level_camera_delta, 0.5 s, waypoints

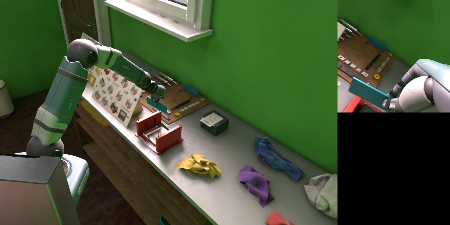R -44 806 1183, -10 98 16, 77 -3 64, 0, tips 15 39 125, 17 52 126, 6 45 64. Base. Camera 1890, 1 59 80, 100 -2 0

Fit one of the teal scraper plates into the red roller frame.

R540568491499511505500t502509497i500497499m500500500 B500500500
